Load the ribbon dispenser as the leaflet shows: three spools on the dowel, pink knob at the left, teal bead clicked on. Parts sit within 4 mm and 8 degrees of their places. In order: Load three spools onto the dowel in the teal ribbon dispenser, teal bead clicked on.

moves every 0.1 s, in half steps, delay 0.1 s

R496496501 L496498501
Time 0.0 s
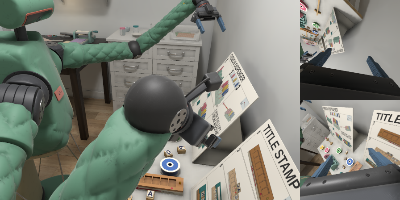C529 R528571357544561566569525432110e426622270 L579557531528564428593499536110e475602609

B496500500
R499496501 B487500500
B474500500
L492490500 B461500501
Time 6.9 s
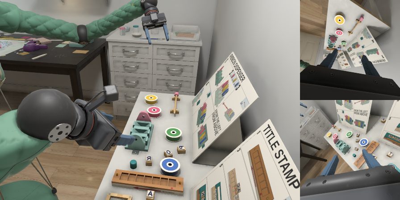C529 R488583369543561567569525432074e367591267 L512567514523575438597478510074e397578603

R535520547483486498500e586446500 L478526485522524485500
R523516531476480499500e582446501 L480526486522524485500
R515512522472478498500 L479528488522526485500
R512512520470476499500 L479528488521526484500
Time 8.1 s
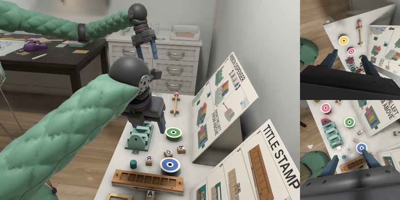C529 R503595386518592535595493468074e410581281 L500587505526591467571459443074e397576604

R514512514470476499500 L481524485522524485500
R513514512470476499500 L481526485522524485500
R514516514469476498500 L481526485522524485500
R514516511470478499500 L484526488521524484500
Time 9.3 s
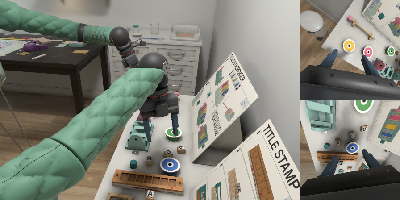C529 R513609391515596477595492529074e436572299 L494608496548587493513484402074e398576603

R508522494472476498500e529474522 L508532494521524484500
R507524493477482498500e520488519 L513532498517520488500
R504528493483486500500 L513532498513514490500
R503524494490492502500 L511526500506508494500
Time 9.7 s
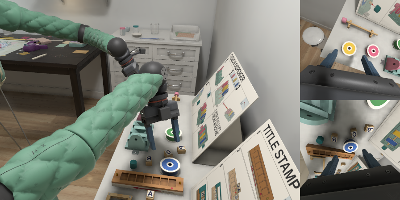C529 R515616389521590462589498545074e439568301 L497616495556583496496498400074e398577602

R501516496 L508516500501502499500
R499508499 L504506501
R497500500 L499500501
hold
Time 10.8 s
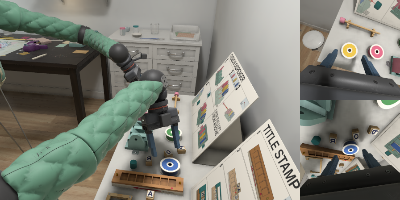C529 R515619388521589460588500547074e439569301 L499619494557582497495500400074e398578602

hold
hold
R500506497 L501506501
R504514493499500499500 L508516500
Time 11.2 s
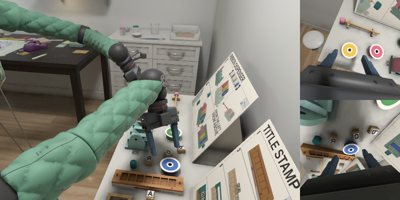C529 R515619388521589460588500547074e439569301 L499619494557582497495500400074e398578602

R510530484 L518530501
R514542480500498497500 L524540501
R512542481 L521542501500502500500
R507532487 L516534501
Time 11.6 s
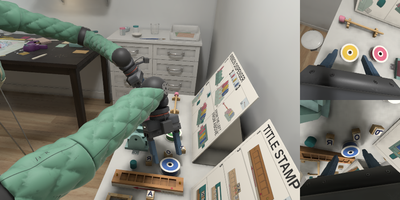C529 R518627385522589460588500547074e437571300 L503627494557582497494500400074e399581599

R501522496500500500500 L507522501501500499500
R499514499 L501514501
R500506500 L499506501
hold
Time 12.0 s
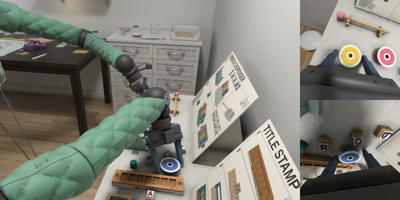C529 R519632383522589460588500547074e437572300 L505632494557582497494501400074e399583598

hold
R496496501500500500476 L497498500500500500476
hold
hold
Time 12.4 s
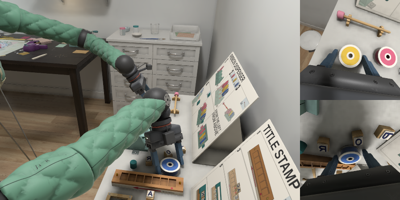C529 R519632383522589460588500547065e437572300 L505632494557582497494501400063e399583598

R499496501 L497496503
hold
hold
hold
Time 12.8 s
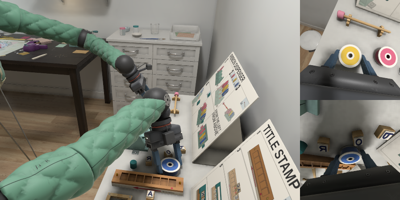C529 R519632383522589460588500547063e437572300 L505632494557582497494501400063e399583598

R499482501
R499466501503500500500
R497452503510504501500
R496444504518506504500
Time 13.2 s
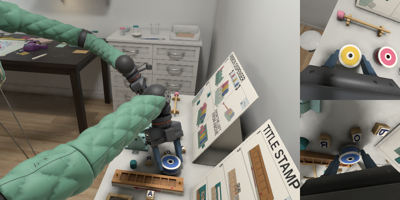C529 R519627383521590463589498546063e437570299 L505632494557582497494501400063e399583598

R496444507528508505500
R495448509533510506500
R493452510535512506500
R493452510535512506500
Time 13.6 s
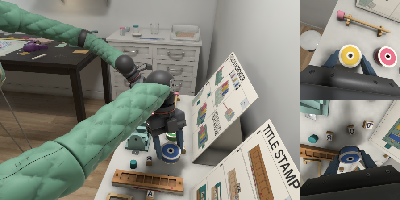C529 R518616385515597483592492539063e433567294 L505632494557582497494501400063e399583598

R488454516533512506500
R482456522533510506500
R475462526535510506500
R469466532535510506500
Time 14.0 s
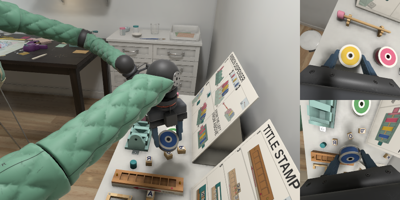C529 R515607389510599508595488528063e428566289 L505632494557582497494501400063e399583598

R464476535535510506500
R463480536535512506500
R461484538535512506500
R461486538535510506500
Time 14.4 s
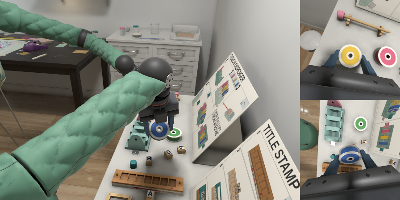C529 R508603397508594532598486516063e421568284 L505632494557582497494501400063e399583598

R460488539535510506500
R460492539535512506500
R461494538535510506500
R461498538535510506500
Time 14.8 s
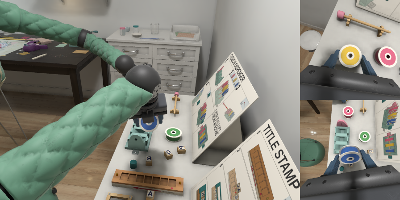C529 R500602405508583555599488505063e414570279 L505632494557582497494501400063e399583598

R464504537535510506500
R467510535535510506500
R471518530535510506500
R478526526535512506500
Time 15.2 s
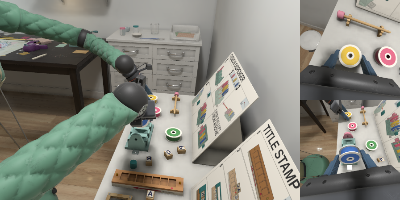C529 R493604412509566575600493495063e406573275 L505632494557582497494501400063e399583598

R488530519534512505500
R493536513533510506500
R497544509526508505500
R499546507514506503500
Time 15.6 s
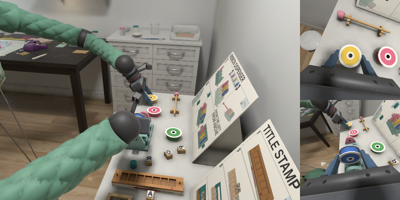C529 R492613415513548587599499486063e399581275 L505632494557582497494501400063e399583598

R499534504506502500500
R497522503
hold
R497500500
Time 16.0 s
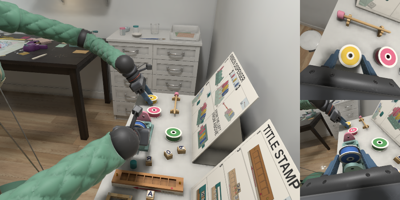C529 R492619416513545588599500485063e397584276 L505632494557582497494501400063e399583598

hold
R499496501
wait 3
R499498501
R499502501
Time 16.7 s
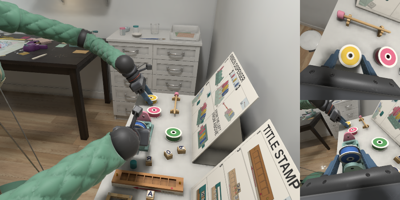C529 R492619416513546588599500485063e398584276 L505632494557582497494501400063e399583598

R497504503
R497506503
R499508501
R499508501
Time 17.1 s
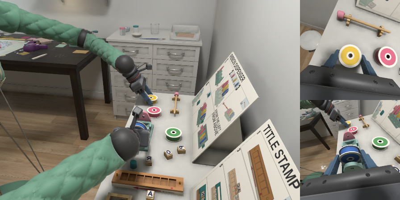C529 R492621416513546588599500485063e397586276 L505632494557582497494501400063e399583598

R499508501
R497508500
R497508500
hold
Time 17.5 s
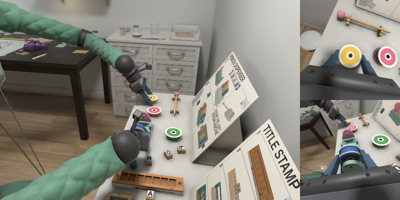C529 R492623416513546588599500485063e397587276 L505632494557582497494501400063e399583598

hold
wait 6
R497496500500500500512
hold
hold
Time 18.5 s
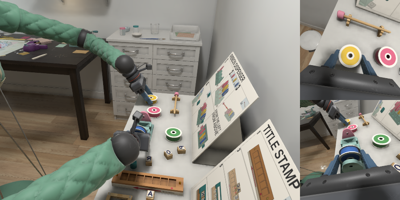C529 R492623416513545588599500485069e397587276 L505632494557582497494501400063e399583598

R497496503
R497490500 L496490501
R497480492 L493476502
R494468483496498496500 L490460502496496504500
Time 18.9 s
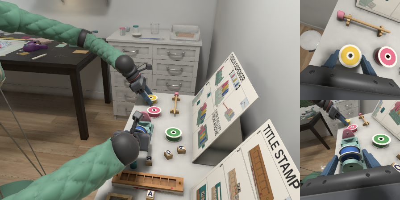C529 R492622415513545588599500485075e397585276 L505631494557582497494501400063e399582599

R493464479490492493500 L486450500488488513500
R493466479483488489500 L484444499483482520500
R493476485477484486500 L483448498481480523500
R494484486473482485500 L483452492481480523500
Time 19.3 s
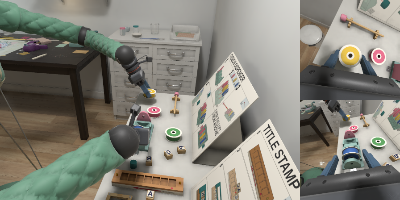C529 R491616411511553584599492492075e398578273 L502620494549587495504491400063e401578599

R494484486473480485500 L484456482479480524500
R493484485471480484500 L485458469479478524500
R490486485473480482500 L486466459479478524500
R490484485474480484500 L488472452481480523500
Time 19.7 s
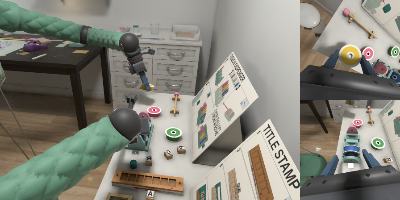C529 R490614407506568573598481509075e402573273 L499612489533593487523479405063e406578595

R490486485473480485500 L489478451481480523500
R490486485473482485500 L491484449479480524500
R488486486474482484500 L490486446479480524500
R487488485473480482500 L490488446479480524500
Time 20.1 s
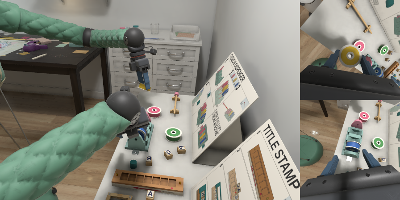C529 R488611404506581559592473528075e405570274 L497608478518596477542472414063e411581587

R486490483471480484500 L492488445481480523500
R486488483471480484500 L492490445479478524500
R486490483473480485500 L492490445481478523500e519534452
R484490482473480485466 L493492444479478524500
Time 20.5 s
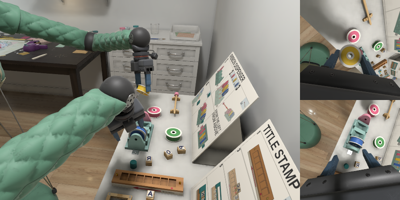C529 R485609400509590542583470547075e408568274 L495606466505594465561469427063e415587578

R486492483474482484500 L495492445478480523500
R486492483473482482500 L493492444478480523500
R485496480471480484500 L495494445481478523500
R488500480473480485500 L495496445481478523500
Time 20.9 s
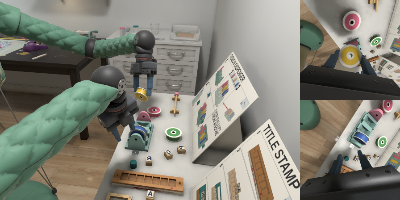C529 R482609396515596525572472564041e409566275 L494605453495587451576472442063e417593570

R493506482473480485500 L496496443479478524500
R495510485474482484500 L495498445478480523500
R500514486473482482500 L495498445479480522500
R503514489471480484500 L496502446481478523500
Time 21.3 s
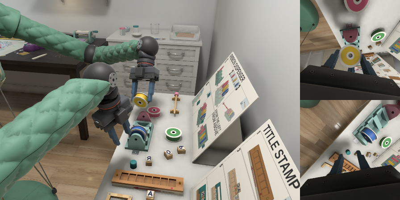C529 R481611391524597508558479579041e411566276 L494605441489577438589480459063e417601562

R504514493473480485500 L496508446479478524500
R507516493474482484500 L498514451478478523500e485552452
R507516493473482482500 L496520458479478522500
R508514494474482484500 L495534465483482520500
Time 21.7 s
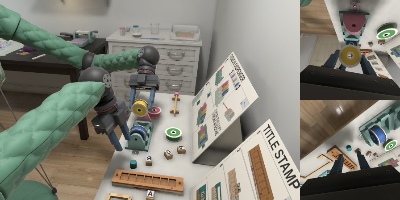C529 R483615389535593493544490589041e413568278 L493608429487565425597492476063e413611554

R507510496479484488500 L497548480488488513500
R506510497484490490500 L498546490493494507500
R504512499 L497532497497496503500
R503508500499498499500 L497514500
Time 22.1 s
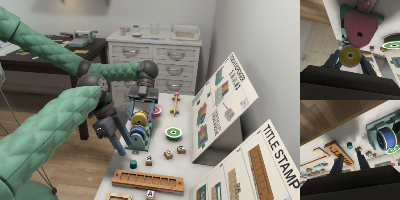C529 R485618388544588484534500594041e415570280 L493617425487558419599500484063e409617551

R499502501
hold
hold
hold
hold
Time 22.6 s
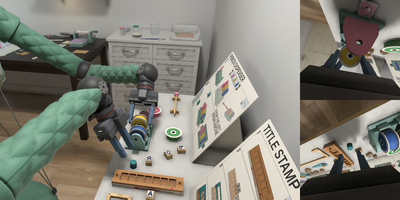C529 R485619388544588484534500594041e415570280 L493619425488558419599500485063e409618551

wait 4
L499498501
L499502501497502500500
L499506501
L499508501
L499508501
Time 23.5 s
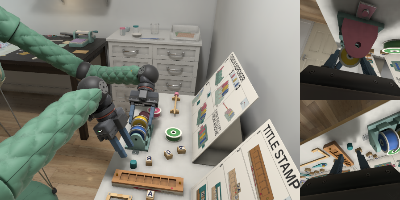C529 R485619388544588484534500594041e415570280 L493620425487557419599500484063e408619551

L497508503
L497508503
L499508501
L497506500
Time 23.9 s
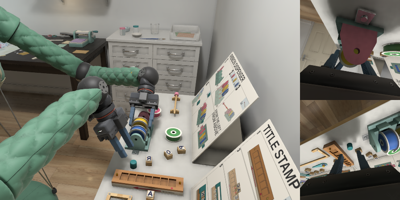C529 R485619388544588484534500594041e415570280 L493623425487557419599500484063e407619551

L497502500
hold
hold
L496500501500500500511
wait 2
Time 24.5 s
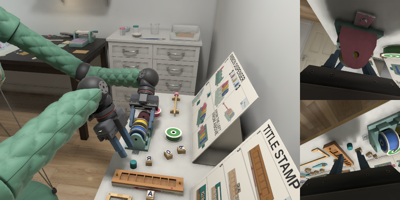C529 R485619388544588484534500594041e415570280 L493624425487557419599500484063e407620550

hold
L500492503
L500482508
L500470517501502499500
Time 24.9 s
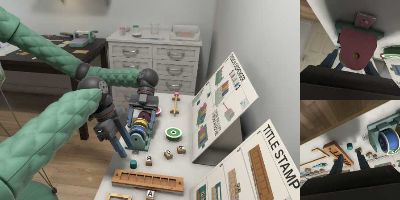C529 R485619388544588484534500594041e415570280 L493623425487557419599500484074e407619551

L500460525505508491500
L501458528511514486500
L499466527515518481500
L498474526517522477500
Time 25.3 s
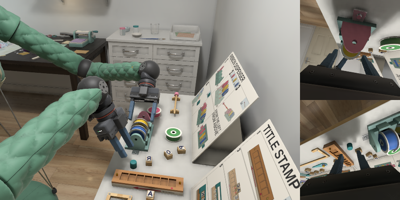C529 R485619388544588484534500594041e415570280 L494616430486562423597494477074e412612555

L498482526518524476500e526466505
L499484527518524476500
L498484528518524476500
L496484530518524476500
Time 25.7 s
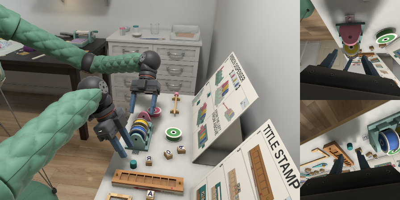C529 R485619388544588484534500594041e415570280 L494613436486574435589481459074e416604558

L496486530517524477500
L499488533518524476500
L499490533518522476500
L499490533516524474500
